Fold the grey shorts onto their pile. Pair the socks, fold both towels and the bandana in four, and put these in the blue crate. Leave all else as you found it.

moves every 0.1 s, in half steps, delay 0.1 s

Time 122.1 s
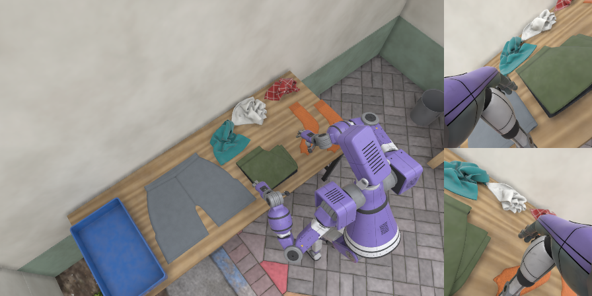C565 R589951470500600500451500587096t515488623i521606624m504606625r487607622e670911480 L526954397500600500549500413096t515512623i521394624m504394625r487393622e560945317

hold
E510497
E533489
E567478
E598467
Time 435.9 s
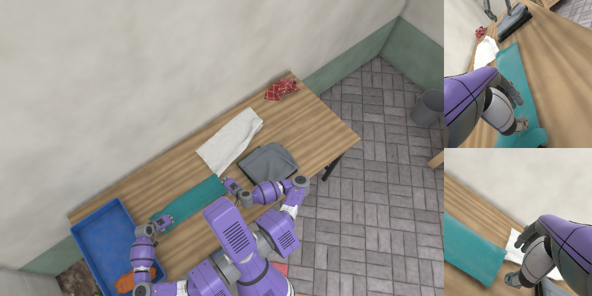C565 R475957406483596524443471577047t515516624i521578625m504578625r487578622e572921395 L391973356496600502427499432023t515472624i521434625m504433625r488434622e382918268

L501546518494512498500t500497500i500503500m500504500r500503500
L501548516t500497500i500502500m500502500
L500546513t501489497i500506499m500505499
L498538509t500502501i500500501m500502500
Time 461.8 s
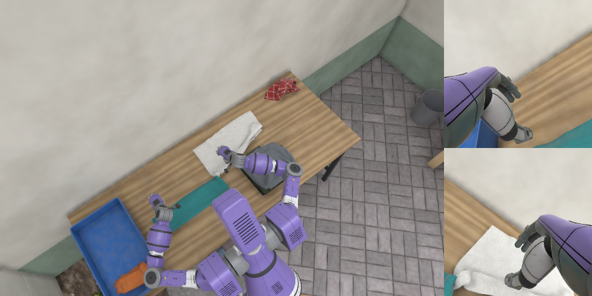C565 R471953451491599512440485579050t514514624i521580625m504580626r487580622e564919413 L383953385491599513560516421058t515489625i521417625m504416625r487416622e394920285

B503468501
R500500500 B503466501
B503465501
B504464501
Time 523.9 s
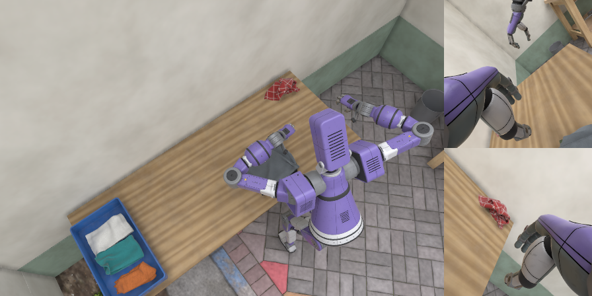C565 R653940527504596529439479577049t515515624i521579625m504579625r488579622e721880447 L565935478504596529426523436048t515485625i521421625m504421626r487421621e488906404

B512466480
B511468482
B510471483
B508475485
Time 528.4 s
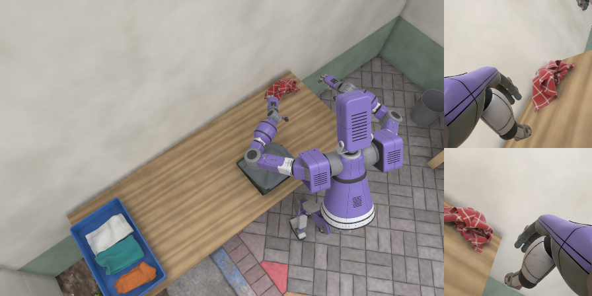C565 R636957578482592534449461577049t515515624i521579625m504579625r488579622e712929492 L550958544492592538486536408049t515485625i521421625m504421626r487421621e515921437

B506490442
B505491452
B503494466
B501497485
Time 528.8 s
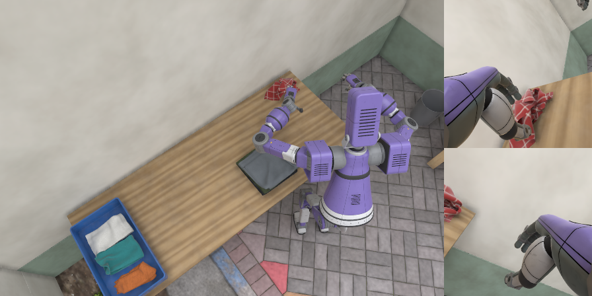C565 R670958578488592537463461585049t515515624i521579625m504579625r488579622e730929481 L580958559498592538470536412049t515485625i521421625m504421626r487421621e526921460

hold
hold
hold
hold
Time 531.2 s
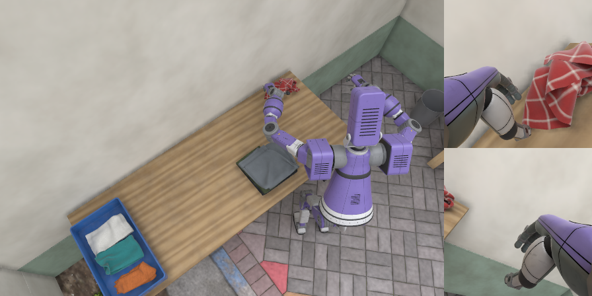C565 R675958578489592537466461586049t515515624i521579625m504579625r488579622e733929479 L548980580498599513529513405049t515485625i521421625m504421626r487421621e542924477

L496512506
hold
hold
hold
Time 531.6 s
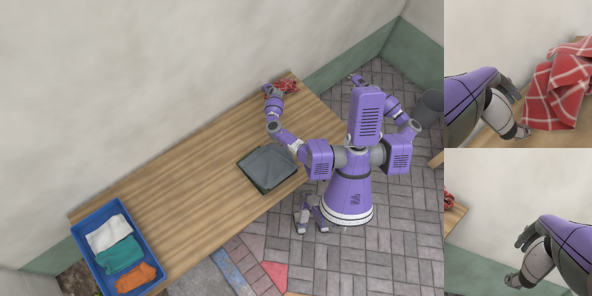C565 R675957578489592537466461586049t515515624i521579625m504579625r488579622e733929479 L546983581498599511532511406049t515485625i521421625m504421626r487421621e545925479

L500506502500496500500
L500512502498492500500t500498500i500503500m500503500r500502500
L502518504498490498500t501494499i500502500m500502499
L502520506498488498500t500498500m500502500
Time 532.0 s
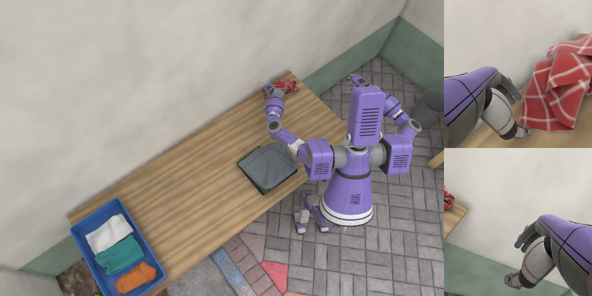C565 R675958578489592537466461586049t515515624i521579625m504579625r488579622e733929479 L546985581498599510536510407047t515484625i521422625m504422626r487422621e547925480

L502522504498488498500t500495500i500502500m500502500
L502520504498488498500t500499500m500502500r500502500
L502516502498492498500t500497500i500502500m500501500r500503500
L500510502498494500500t501491498i500506499m500503499
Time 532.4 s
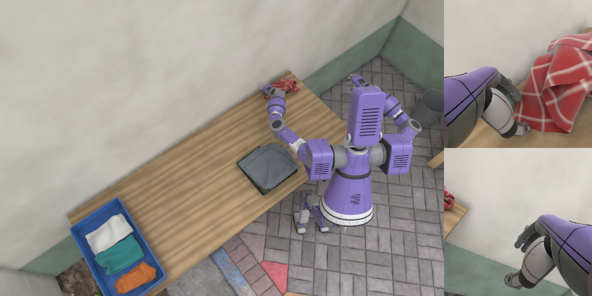C565 R675958578489592537466461586049t515515624i521579625m504579625r488579622e733929479 L547989582499600508544508410040t515480624i521425625m504425625r487423621e552927483

L500506502t500499500i500501500m500501500r500504500
Lt500503500m500501500r500501500
hold
hold
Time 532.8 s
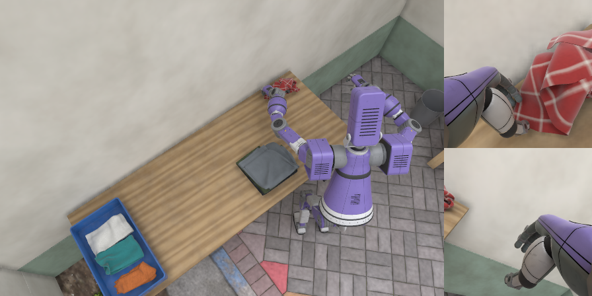C565 R675958578489592537466461586049t515515624i521579625m504579625r488579622e733929479 L547990583499600508546507411037t515478624i521426625m504426625r487427621e554927484

hold
L500502500
L500504500
L500506500
L500506500
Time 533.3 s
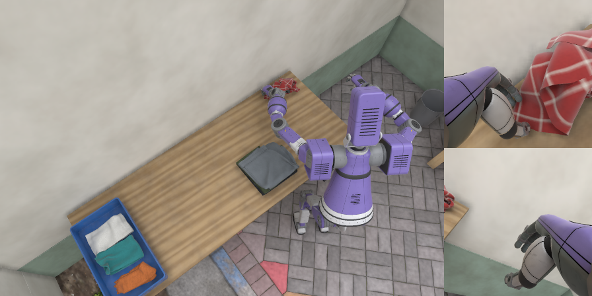C565 R675958578489592537466461586049t515515624i521579625m504579625r488579622e733929479 L547991583499600508545507411039t515480624i521426625m504426625r487426621e554927484

L500506500
L500506500
L500508500
Lt500498500i500502500m500502500r500502500
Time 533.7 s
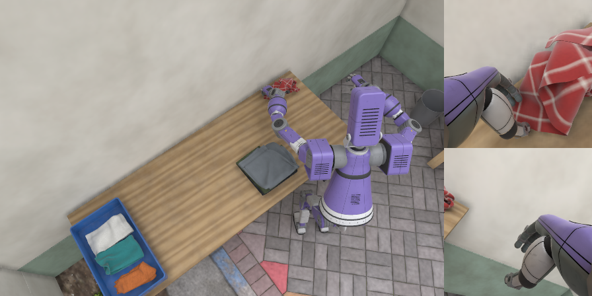C565 R675957578489592537466461586049t515515624i521579625m504579625r488579622e733929479 L547992583499600508545507411039t515480624i521426625m504426625r487426621e555927484

Lt500494500i500503500r500505500
Lt501483497i500509498m500504499
L498506500t503472492i499515496m501507498r500504500
Lt503469489i499517495m501509497r500503500
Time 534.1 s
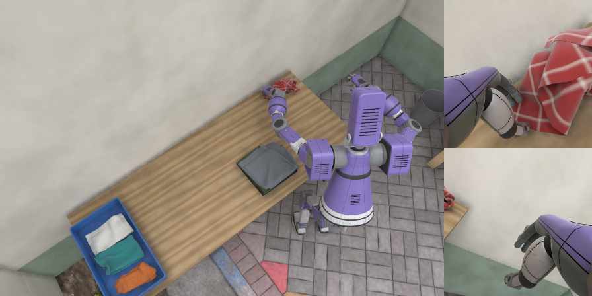C565 R675957577489592537466461586049t515515624i521579625m504579625r488579622e733929479 L547992583499600507545507411033t515477624i521430625m504428625r487430621e555927484

Lt502481493i500512497m500508498r500504500
L500502500t500497500i500504500m500505500r500505500
L500504500t499506504i500500501m500501501r500505500
L500506502t499508505i500499502m500500502r500505500
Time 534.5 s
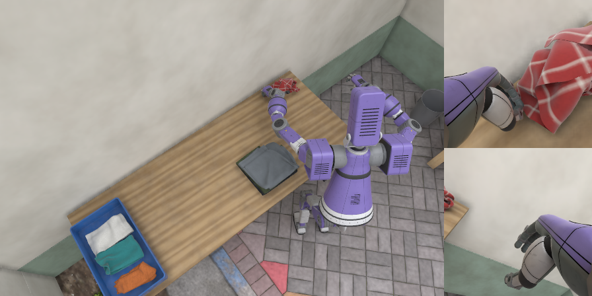C565 R675957578489592537466461586049t515515624i521579625m504579625r488579622e733929479 L547993583499600508545507411000t517452617i521442622m504438622r487435621e555927484

L500506502t498520506i500490503m500494502r500496500
L500506500t499519505i501485503m499491503r500493500
L500502500t499518504i501484503m499490503
Lt499518503i501489501m500493502
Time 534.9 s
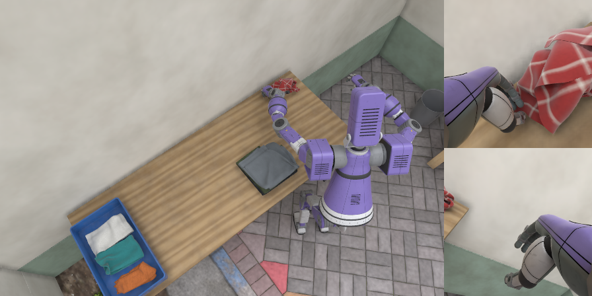C565 R675957578489592537466461586049t515515624i521579625m504579625r488579622e733929479 L547992583499600508545508411013t516463622i521435625m504434625r487434621e556927485

Lt499516502i500499500m500498500
Lt499515502i500504499m500502499
Lt499513502m500503499
Li500503500
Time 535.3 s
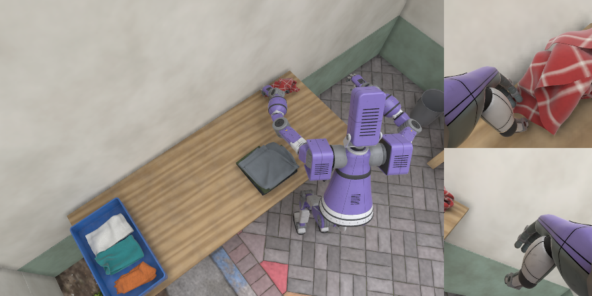C565 R675958578489592537466461586049t515515624i521579625m504579625r488579622e733929479 L547992584499600508545508411031t515474624i521428626m504429626r487431621e556927485

L498508498498500498500t499514501i500498500m500498500r500496500
L498502500492500494500
L498496502490500491500t499512500
L498498504492500492500
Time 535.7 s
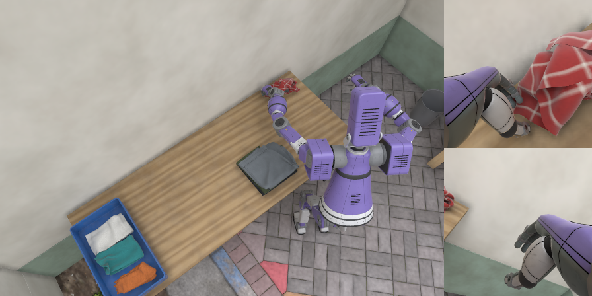C565 R675958578489592537466461586049t515515624i521579625m504579625r488579622e733929479 L546992583501600506546504411040t515484625i521429625m504429625r487428621e557926486

L498498504496502494500t500495500
Lt501490500
L500500502500500500500
hold
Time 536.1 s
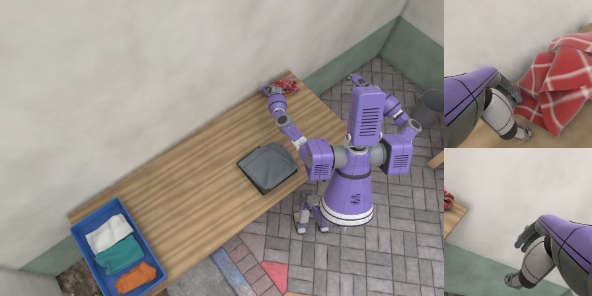C565 R675957578489592537466461586049t515515624i521579625m504579625r488579622e733929479 L546991584506600502545499411042t515485625i521428625m504428625r487427621e560924489

hold
R500500500
L500504500
L500506500
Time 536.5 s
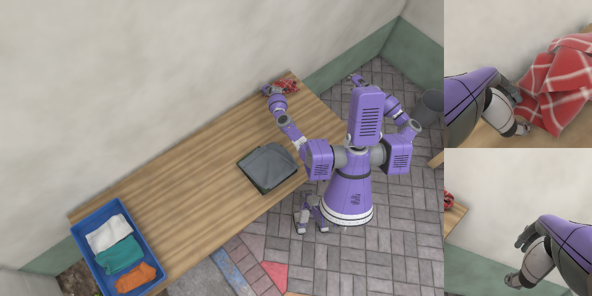C565 R675957578489592537466461586049t515515624i521579625m504579625r488579622e733929479 L546992584506600502545499411037t515480625i521428625m504428625r487427621e561924489

L500506500
L500506498
L500506498
L500508498t500498499r500504500
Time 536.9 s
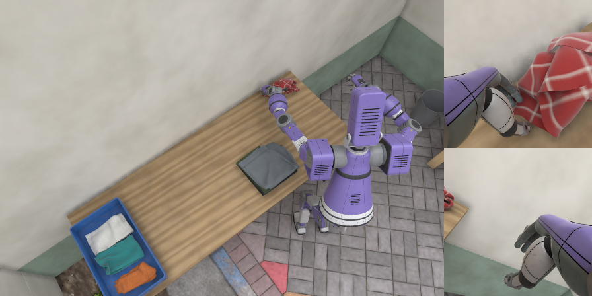C565 R675957578489592537466461586049t515515624i521579625m504579625r488579622e733929479 L546992584505600502545500411036t515480625i521428625m504428625r487427621e561924489

L500508496t500491498i499504499m500501500r500506500
L502506494t500495500i500504500m500503501r500503500
L502506494i500504500m500504501r500502500
L502506494t500498501i500503501r500503500
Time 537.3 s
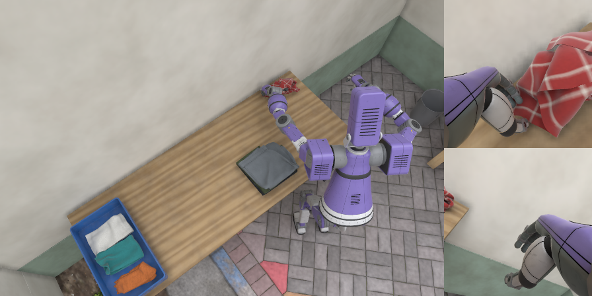C565 R675957578489592537466461586049t515515624i521579625m504579625r488579622e733929479 L547992584505600503545500411028t515474624i521431625m504430625r487431621e561924489

L502508492t500497500i500504500m500504500
Lt500491498i500504499m500502500r500505500
L500506494t502478493i499512497m500506499r500505500
L502506492t502475491i499513496m500506498
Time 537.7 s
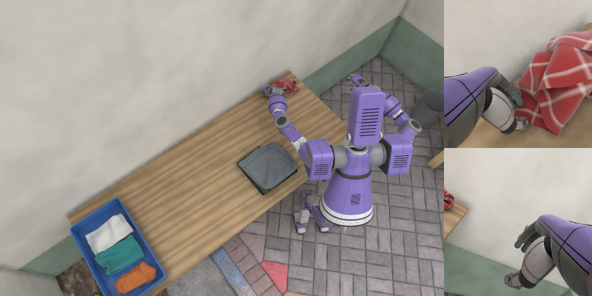C565 R675957578489592537466461586049t515515624i521579625m504579625r488579622e733929479 L547992583505600503545500411018t515469624i521436625m504435624r487436621e559925488

Lt504469485i499519493m501510497
L502506494t503478488i500515494m501508497r500503500
Lt499517506i501494502m500496503r500501500
L502504496t499514507i500499502m499498503r500505500
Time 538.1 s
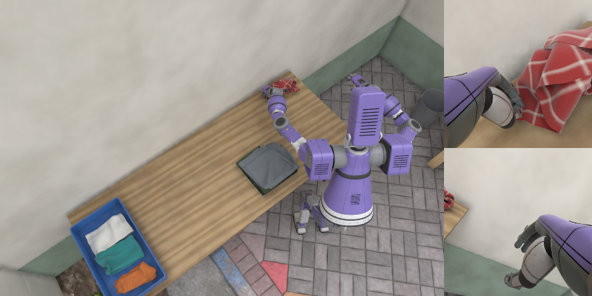C565 R675957578489592537466461586049t515515624i521579625m504579625r488579622e733929479 L547993582505600502545500411000t516449617i521443623m505444621r487440621e557926486

L502504494t499511507m499499503r500505500
Li500501501
Lt500497501i500503501m500503502r500505500
Lt500496500i500504500m500503501r500505500
